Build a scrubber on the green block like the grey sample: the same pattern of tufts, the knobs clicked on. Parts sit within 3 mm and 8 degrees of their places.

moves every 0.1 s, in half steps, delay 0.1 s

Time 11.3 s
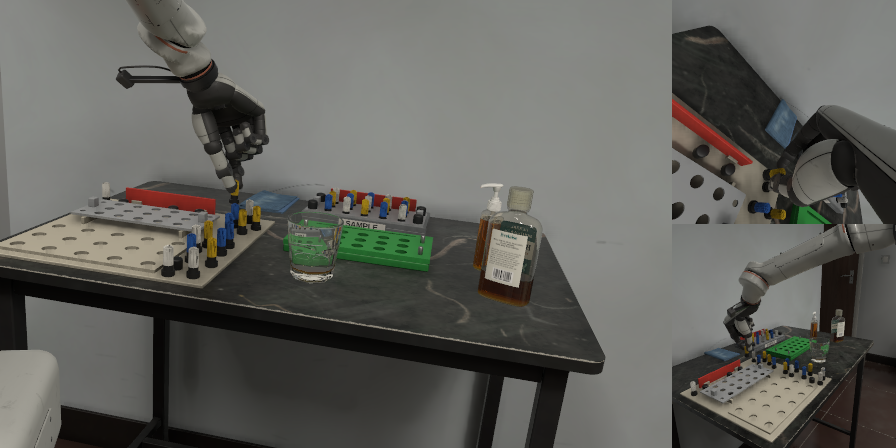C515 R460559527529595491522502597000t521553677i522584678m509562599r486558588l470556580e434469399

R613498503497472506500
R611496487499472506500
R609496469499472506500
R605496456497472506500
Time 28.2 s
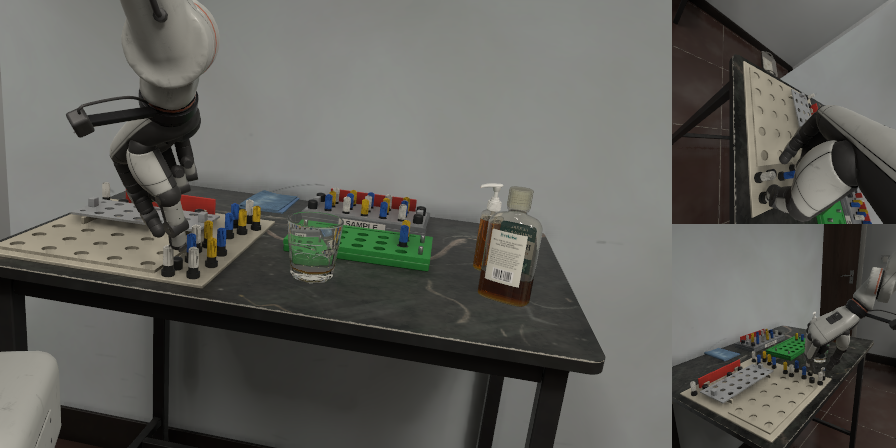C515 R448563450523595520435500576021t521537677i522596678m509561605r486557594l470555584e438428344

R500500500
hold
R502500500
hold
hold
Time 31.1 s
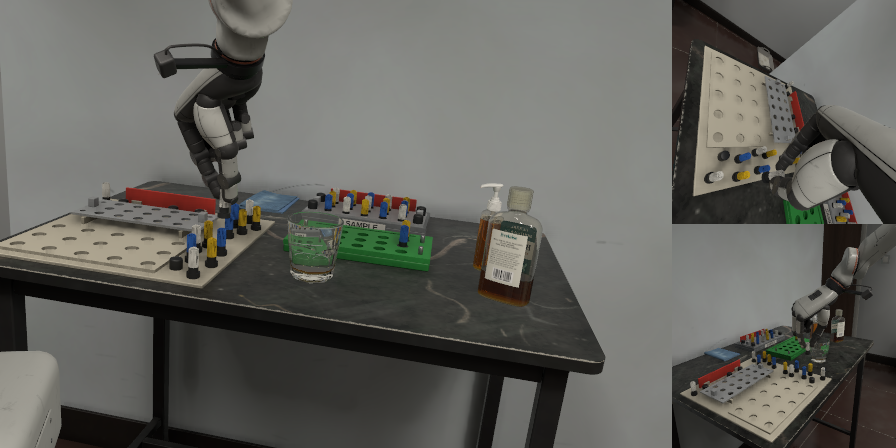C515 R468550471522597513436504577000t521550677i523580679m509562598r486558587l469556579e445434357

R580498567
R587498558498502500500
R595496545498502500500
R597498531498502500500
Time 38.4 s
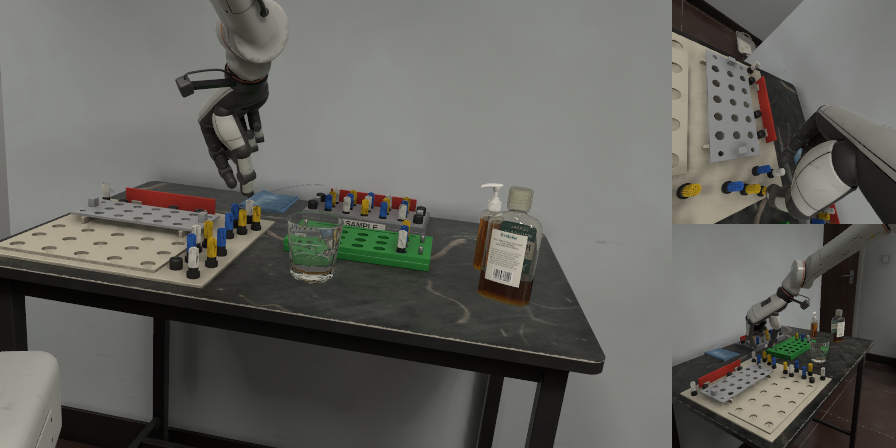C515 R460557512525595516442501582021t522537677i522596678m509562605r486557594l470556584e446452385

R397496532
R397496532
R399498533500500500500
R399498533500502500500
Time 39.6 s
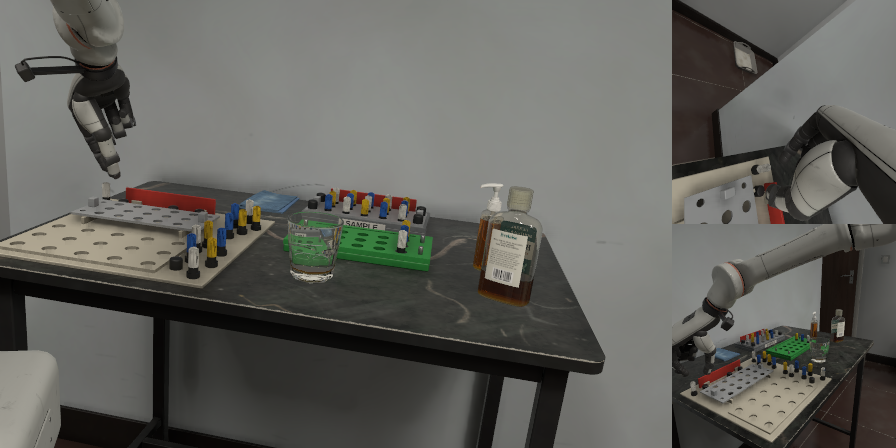C515 R398560532526595515445502584021t522537677i522596678m509562605r486557594l470556584e420469399

R498512500
R500502498
hold
hold
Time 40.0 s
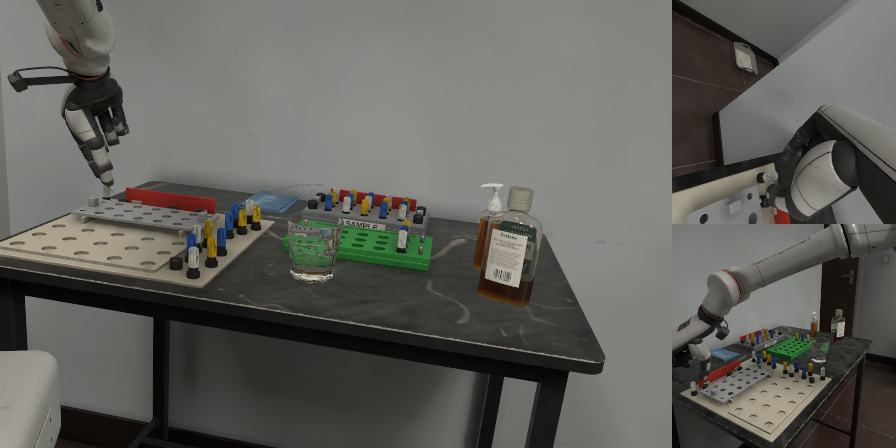C515 R396563533526595516445501584021t522537677i522596678m509562605r486557594l470556584e419471400

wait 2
R504498499
hold
R504498499
hold
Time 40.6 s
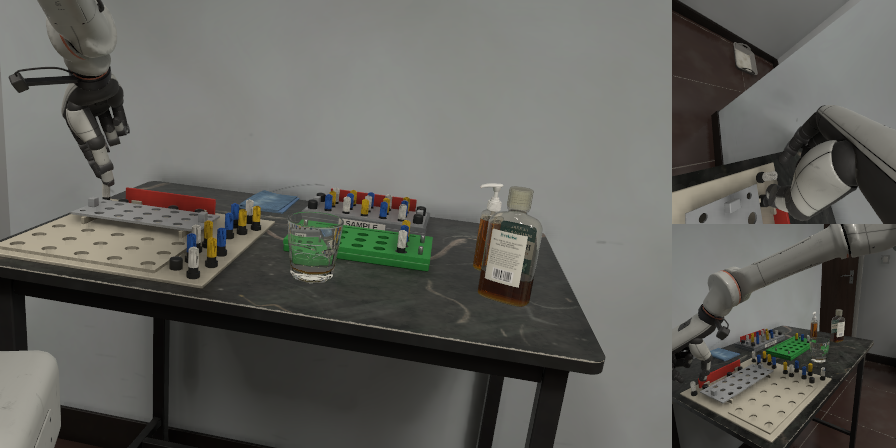C515 R396563533526595516445501584021t522537677i522596678m509562605r486557594l470556584e419471400

hold
hold
R500504500t500505500i500495500
R500512502
R500518502t500505500i500495500
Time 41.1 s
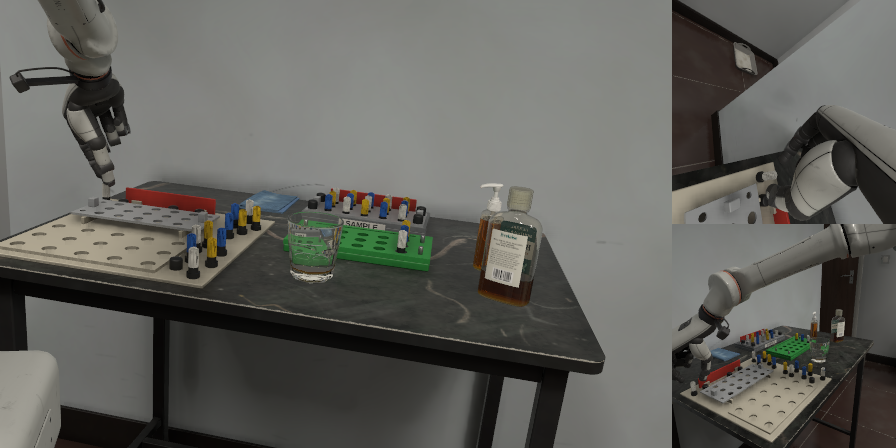C515 R396564533526595516445501584017t522539677i522594678m509562605r486557594l470556584e419472400

R502516500t500505500i500495500
R502512498i500495500
R503510496t499505500i500494500
Rt499505500i500494500
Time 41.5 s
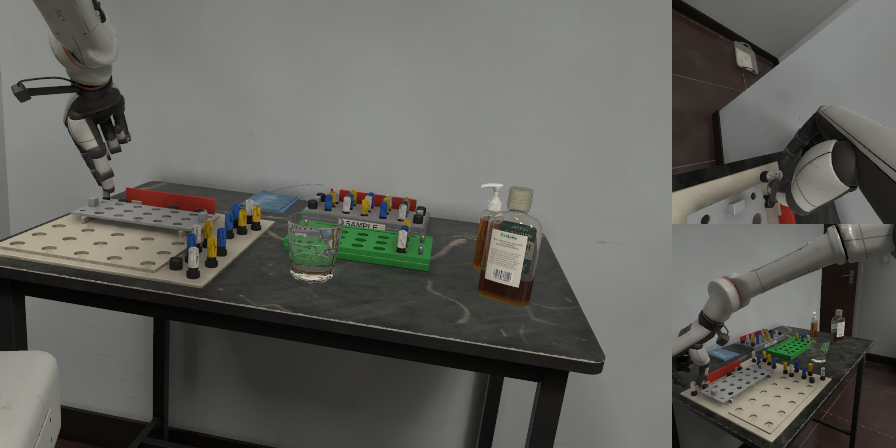C515 R396567534526595516445501584009t522545677i522589678m509562606r486557594l470556584e419473401

R500500498t499505500i500494500
Rt500505500i501494500
Rt500505500i501494500
Rt501503499i501497499m500500499r500500499
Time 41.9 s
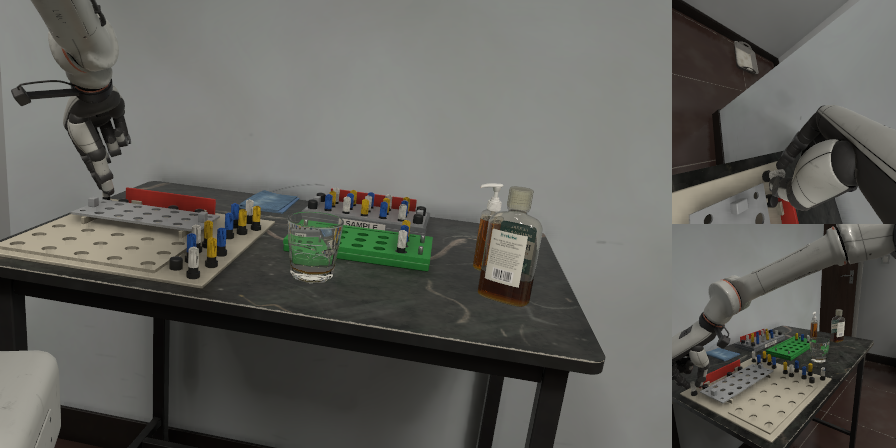C515 R396568533526595516445501584001t521550677i522582679m509562606r486557594l470556584e419474401

Ri500497498m500500496r500501497l500500498
R500496498r500500496l500500496
R500482498t500503499m500500496r500500496
R502462498m500500496r499501497l500501497
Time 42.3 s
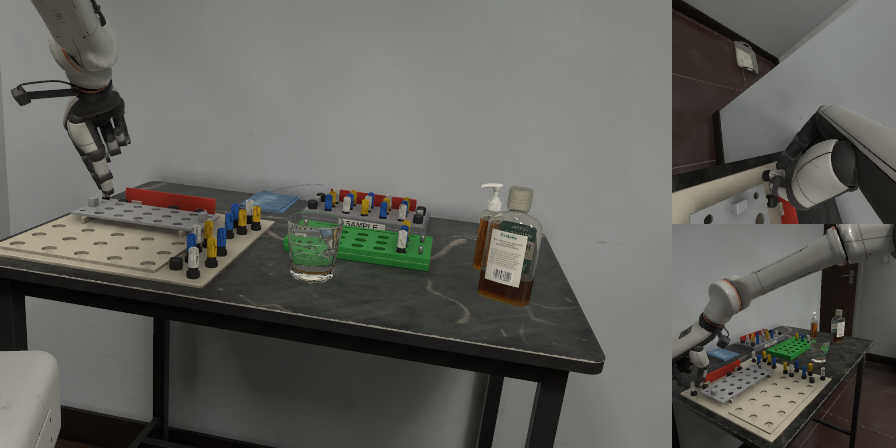C515 R396568533526595516445501584001t522550677i523581678m509562602r486557591l470556582e419473401

R512440498
R527430494498500502500
R556442488496500501500
R585462481496502501500
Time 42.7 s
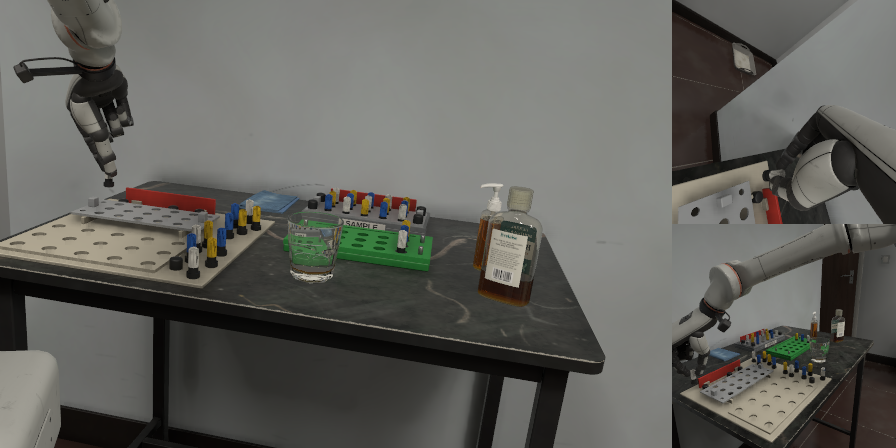C515 R400556533525595516445501583001t521550677i523581678m509562599r486558588l469557580e422467398

R602482478496502501500
R604492476496500501500
R604498476496500501500
R608500475496500501500
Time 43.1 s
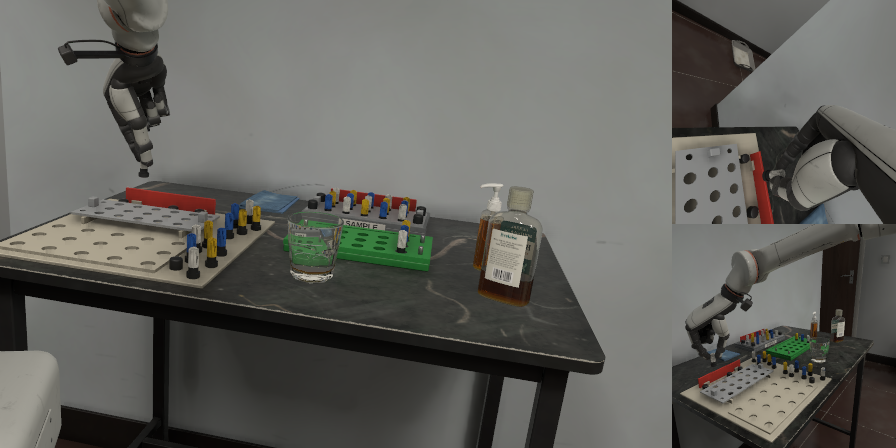C515 R418552529525596513445502584001t521550677i523581678m509562599r486558588l469557580e429462395

R606500474494500501500
R602498476
R604498476496502501500
R602498476496502501500
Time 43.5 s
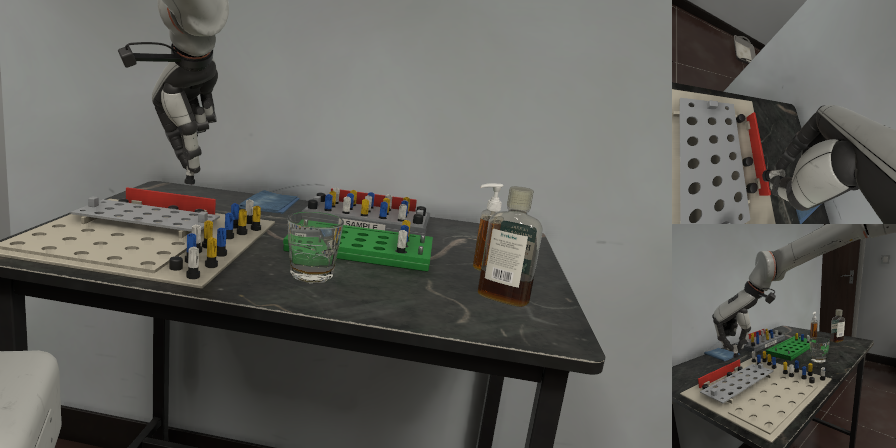C515 R441552524524597511445504583001t521550677i523581678m509562599r486558588l469557580e439460393

R604496476496500501500
R602496478496500501500
R604498476
R600500475496500501500
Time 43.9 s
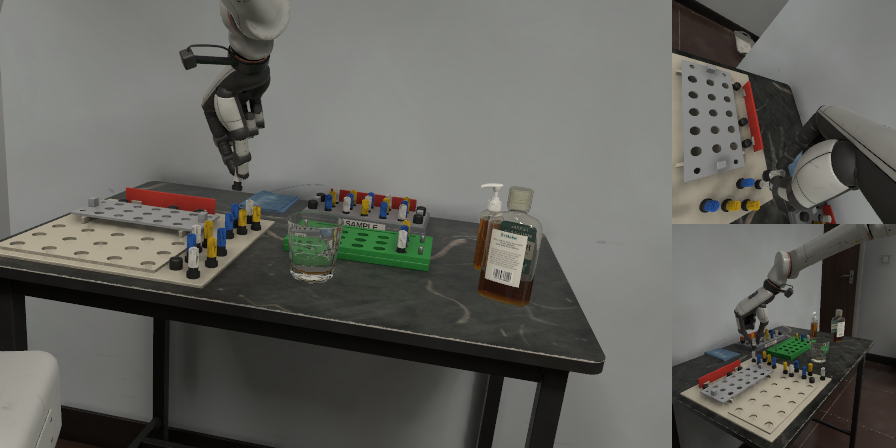C515 R467552518522597508445506584001t521550677i523581678m509562599r486558588l469557580e451460391

R602498476
R602498476496502499500
R602496476494502499500
R600498477
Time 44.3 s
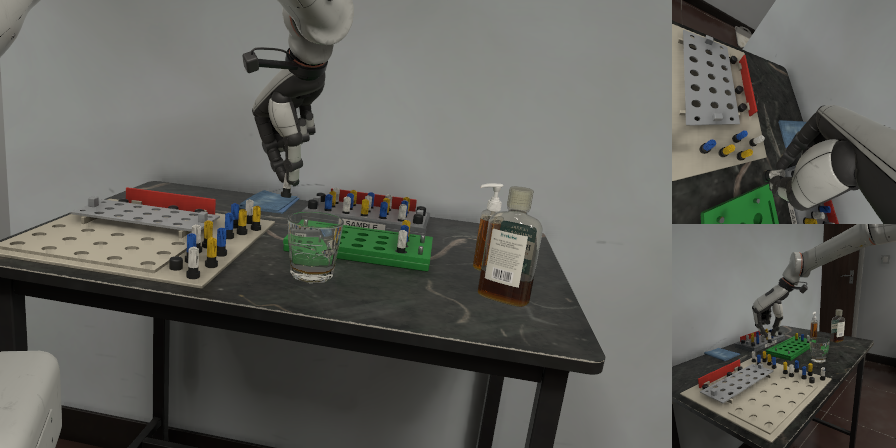C515 R486552513521598506446507584001t521550677i523581678m509562599r486558588l469557580e458463391

R602498476496500501500
R602498476496500501500
R602502476
R596508477496500499500
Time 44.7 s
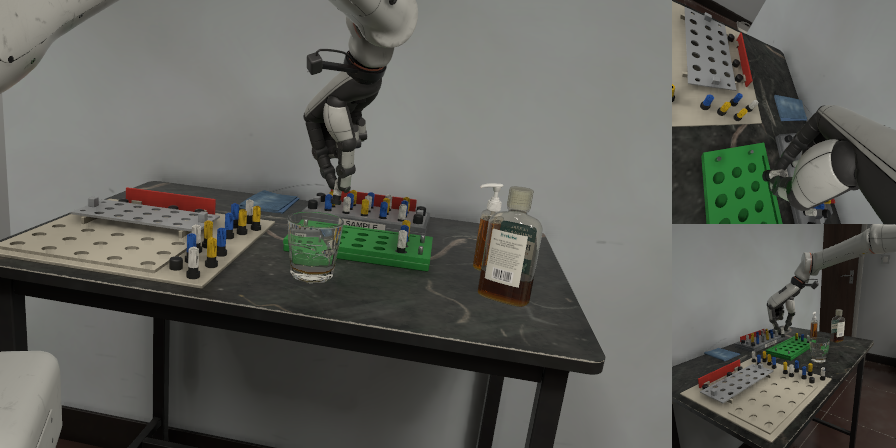C515 R511552508520598502446509583001t521550677i523581678m509562599r486558588l469557580e472475392

R577524480
R552538487
R525538493498500500500
R509526495
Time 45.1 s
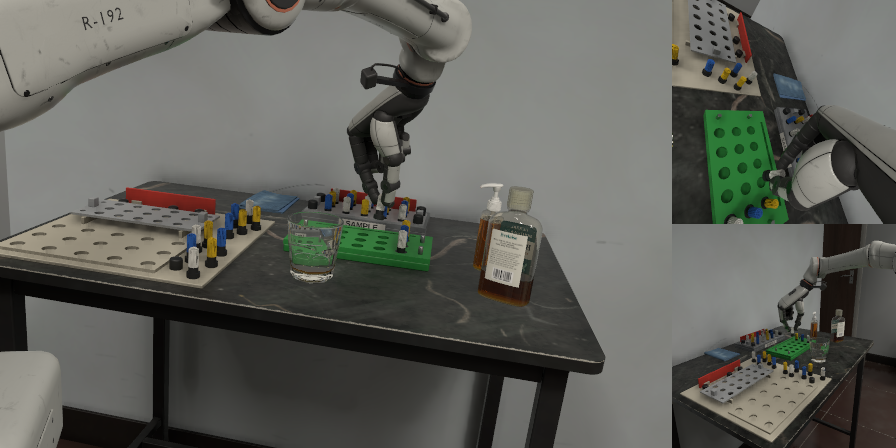C515 R525558505520598500445511583001t521550677i523581678m509562599r486558588l469557580e478485393

R498514498
hold
hold
hold
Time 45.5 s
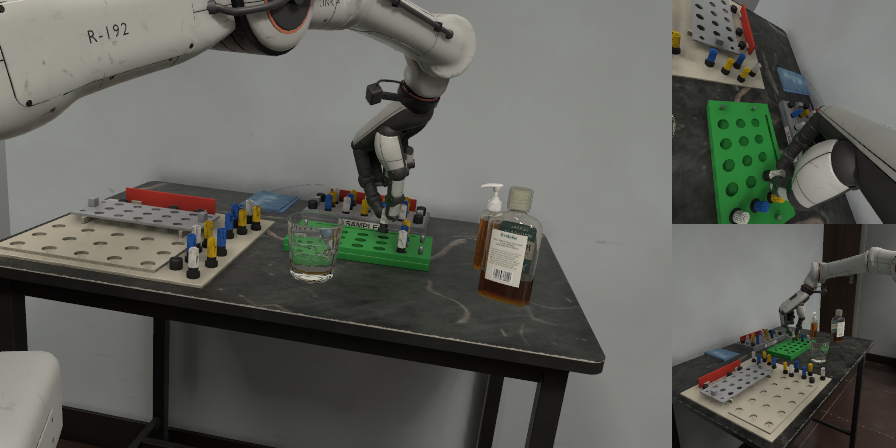C515 R527562504520598500446511583001t521550677i523581678m509562599r486558588l469557580e479488394

hold
hold
R496496497
hold
R496496497
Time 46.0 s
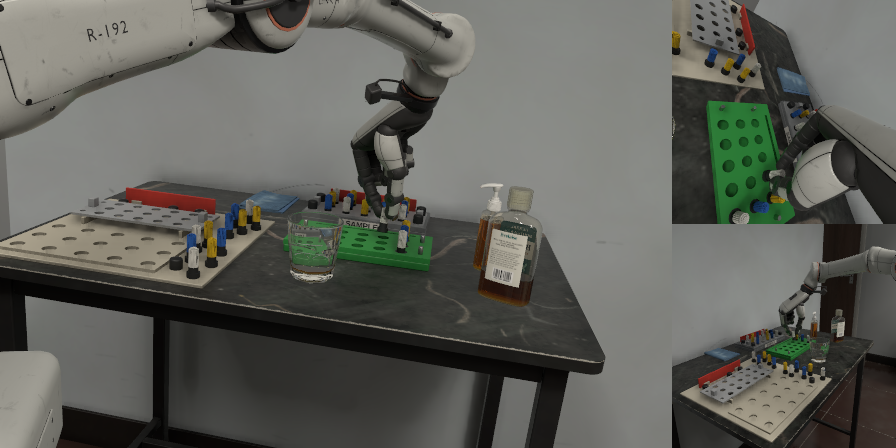C515 R526562504520598500446511583001t521550677i523581678m509562599r486558588l469557580e479488394

hold
hold
hold
R500500500
R502502502
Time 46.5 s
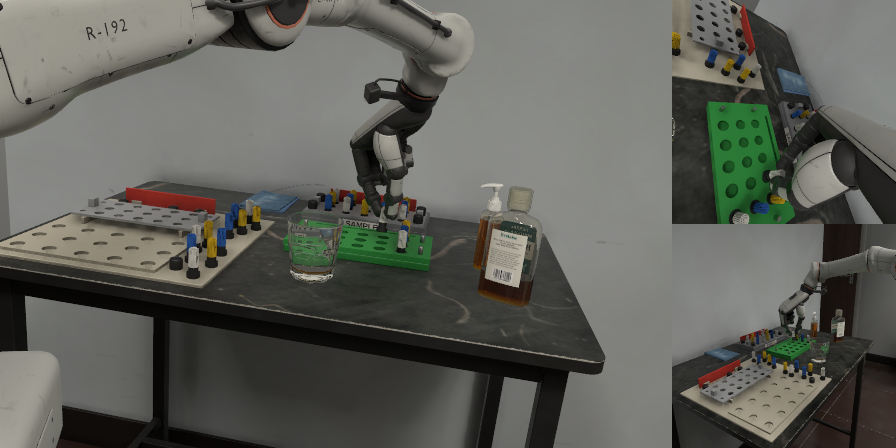C515 R526561504520598500446511583001t521550677i523581678m509562599r486558588l469557580e479487394

R501506504
R503506505
R501508504
R502504502
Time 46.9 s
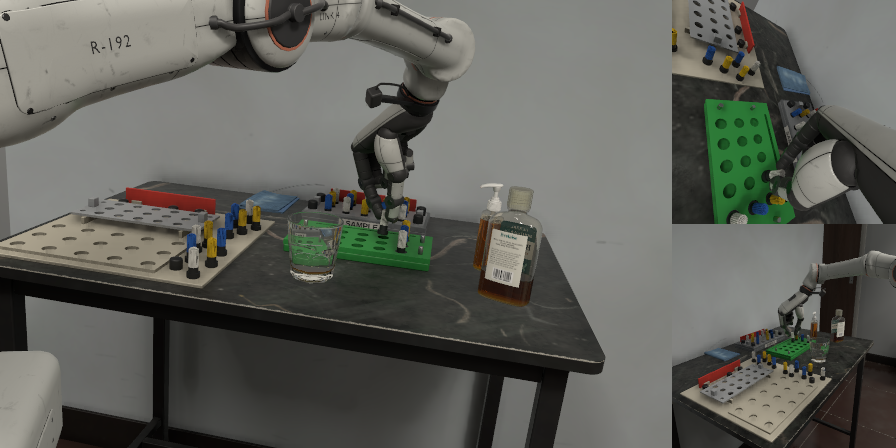C515 R527563506520598500446511583001t521550677i523581678m509562599r486558588l469557580e479492395

R500502502
R500502502
R500506502502500500500
R500504500508500499500
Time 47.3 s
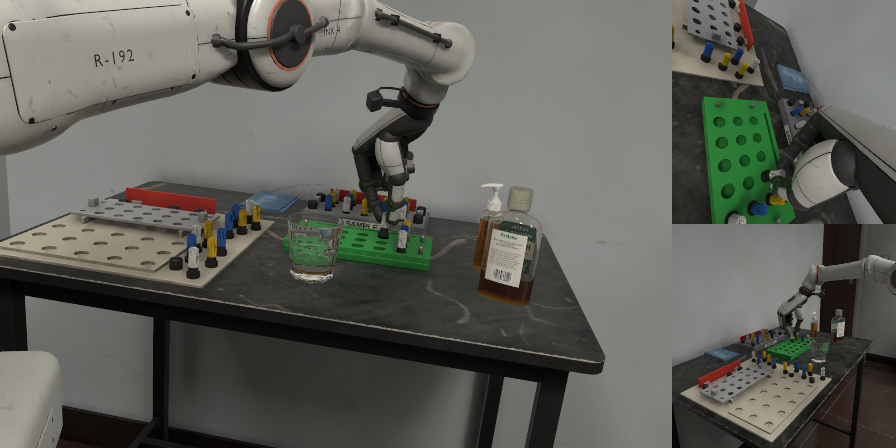C515 R527565507520598500446511583001t521550677i523581678m509562599r486558588l469557580e480497396

R497502492513500496500
R494500485519500495500
R494502483523502493500
R498502484519502493500
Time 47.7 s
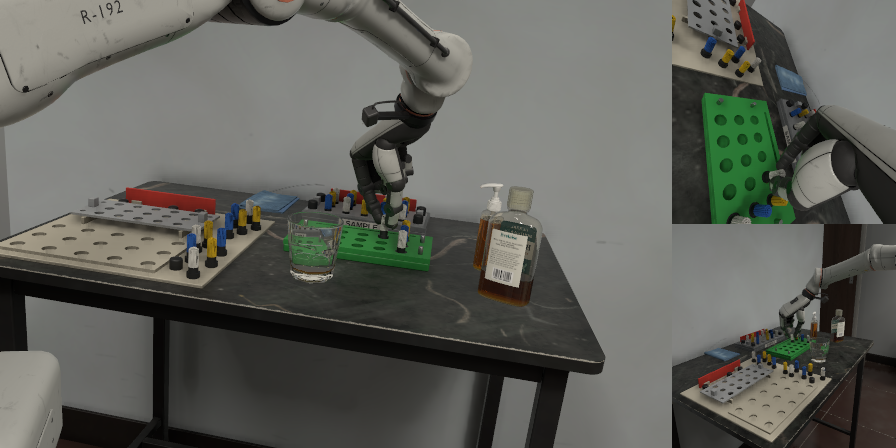C515 R527566506522597510446504584001t521550677i523581678m509562599r486558588l469557580e478482392

hold
R499498494
hold
R498496498502500500500
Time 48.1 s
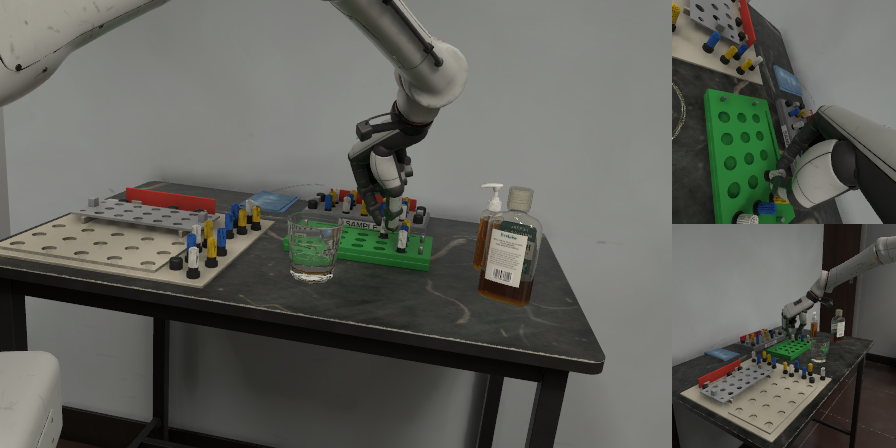C515 R527567505525596516446500584001t521550677i523581678m509562599r486558588l469557580e477473388

hold
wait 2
R498498498t500502500i500499500r500500499
Rt500501500i500499500r500500499
Rt500499500i500501500r500500501
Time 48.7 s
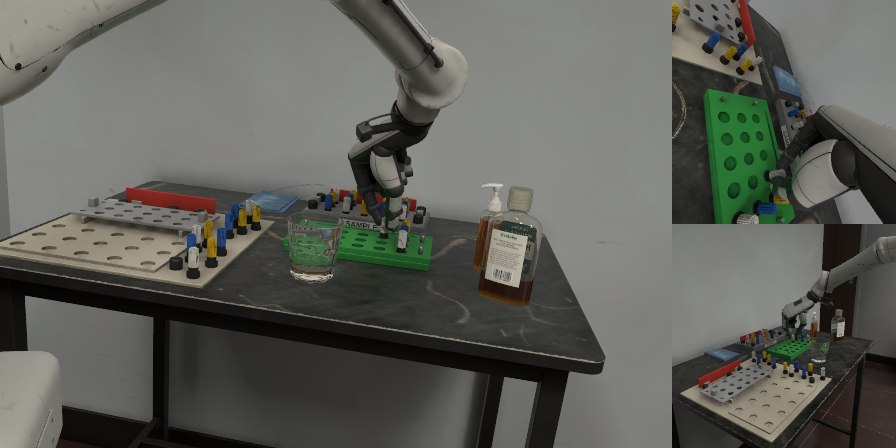C515 R527566505525595516446499584001t521550677i522582678m509562599r486558588l469557580e477473388

R498496498t500498500i500502500r500500501
R498494498t500497500i500503500
R498490498t500497500i499503500
R490480497t500493500i499508500m500500502r500500502l500499502
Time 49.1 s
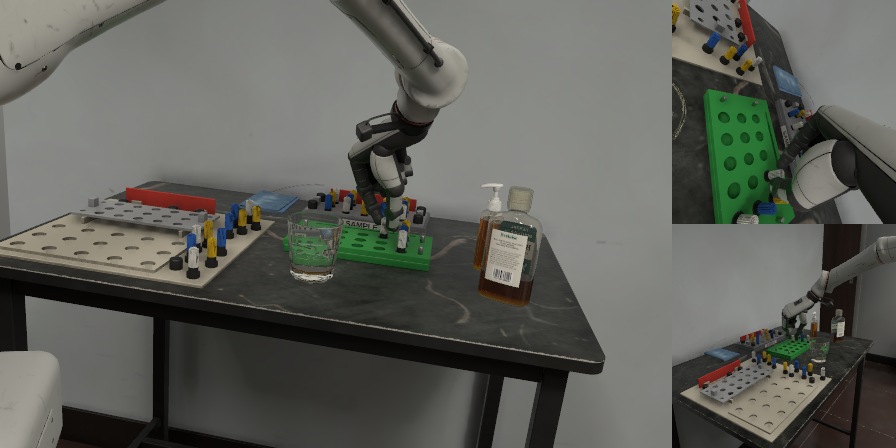C515 R527566505525595516446499584005t521547677i522584678m509562599r486558589l469557580e477473387

R479472493500498500500t501490500i499512500m500500503r500500503l500500502
R453474488500492500500m500500503r500500503l501499503
R431484485500484500500m499500503r500500503l501500502
R414492482498476500500m499500503l501500502
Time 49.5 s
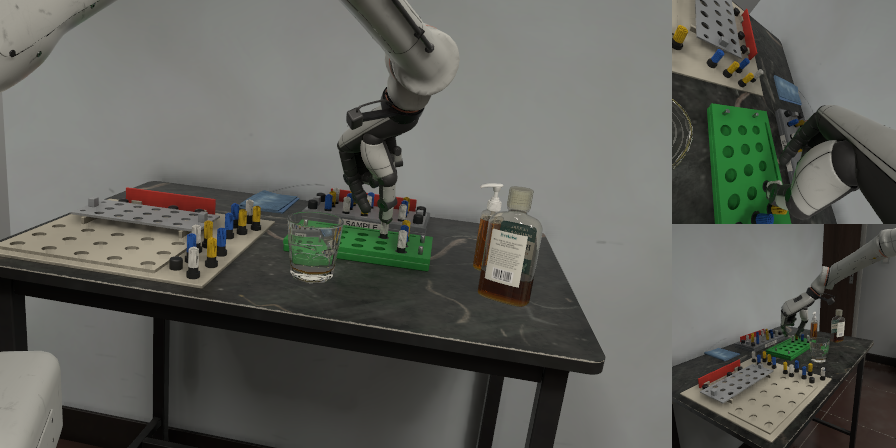C515 R518561503524595518441499581020t522537677i522595678m509562602r486558592l470556583e472466385

R404496479498470500500r500499502l500500502
R402498480500470500500m500500502
R401498486500470500500
R401498499498470502500
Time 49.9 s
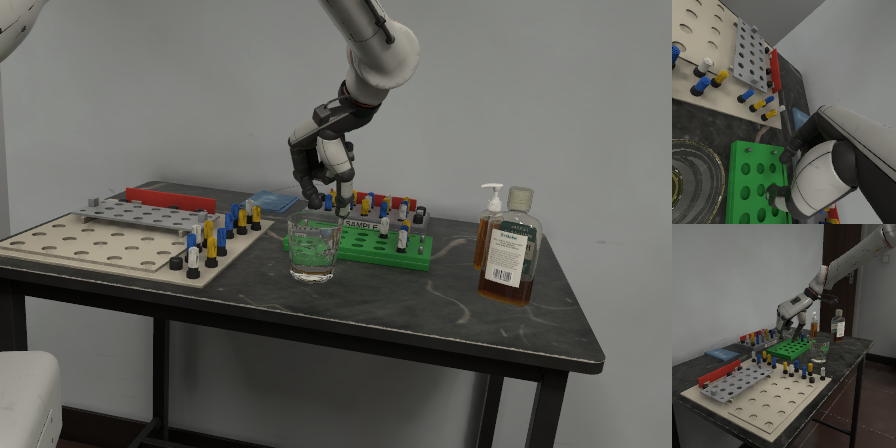C515 R497561500521595523425500566021t522537677i522596678m509562605r486557594l469556585e465458383

R402498507498470502500
R401500513498468502500
R407500516500470502500
R419502515500474502500
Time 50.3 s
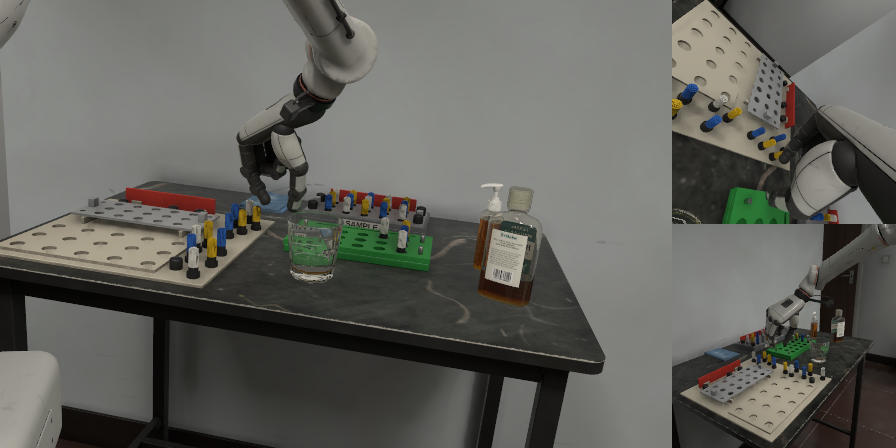C515 R476561503515595527412501547021t522537677i522597678m509562605r486557594l469556585e460459387

R436502511500480502500
R457504506
R475508503
R488506500500500500500
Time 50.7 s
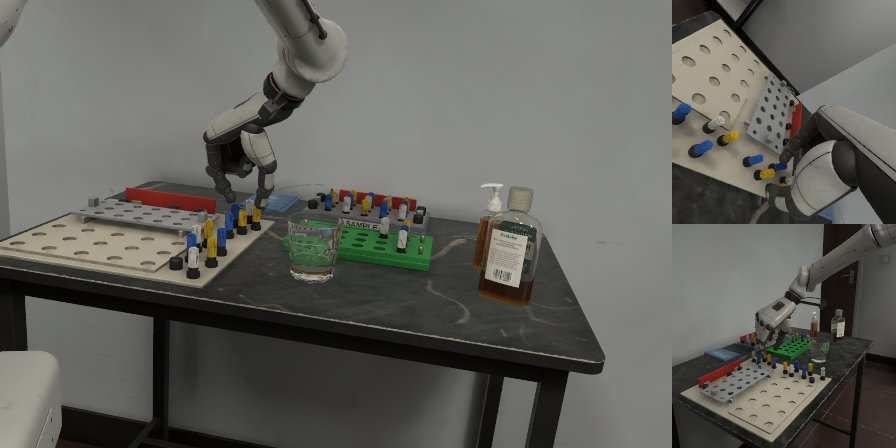C515 R466563505512595527408500539021t522537677i522597678m509562605r486557594l469556585e457460389

hold
hold
hold
hold
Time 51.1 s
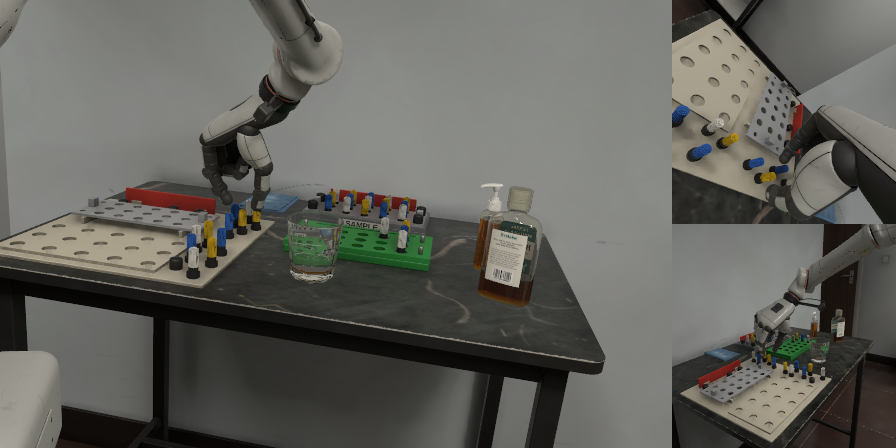C515 R465563505512595527408501539021t522537677i522597678m509562605r486557594l469556585e456460389

hold
R500498498
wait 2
R500504498t500507500i500494500
R502512500
R502518500t500506500i500494500
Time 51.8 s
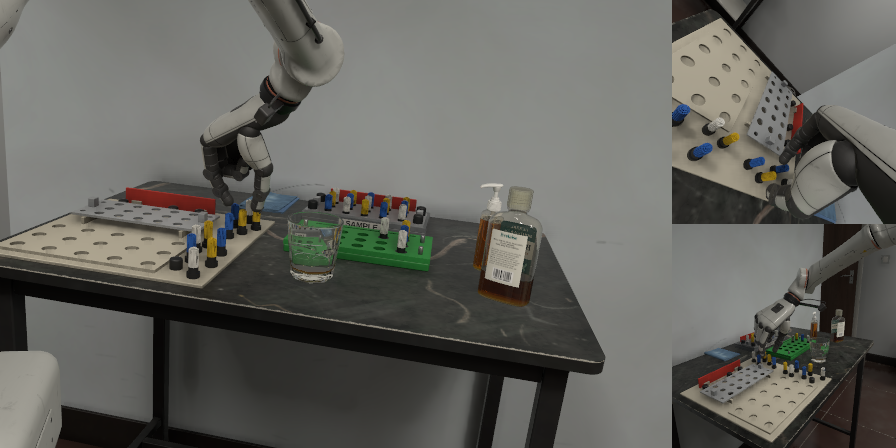C515 R466565505512595527408501539014t522542677i522592678m509562605r486557594l469556585e457461390

R500518500t500506500i500494500
R498516498t499505500i500494500
R498512498t499506500i500494500
R500504498t500506500i501494500
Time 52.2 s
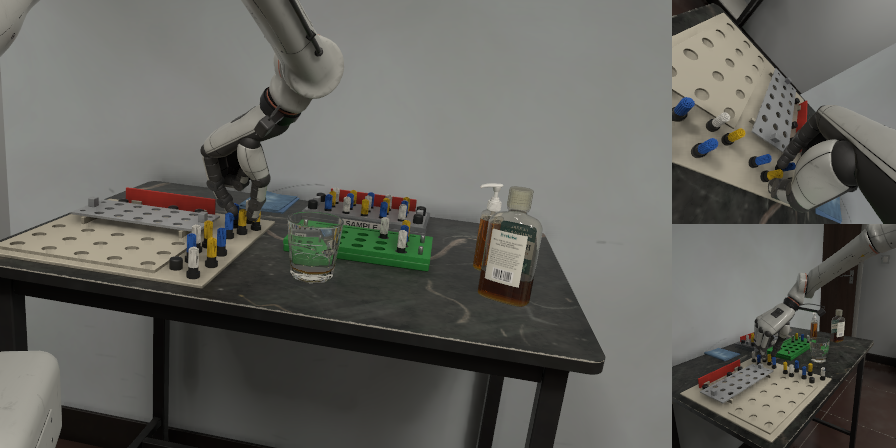C515 R466568505512595527408501539005t521548677i522585679m509562605r486557594l469556585e457463391

Rt500506500i501494500
Rt500506500i501493500
Rt500504498i500496498m500500499r500500499l501500499
Ri500496498m500500497r500501497l501500497
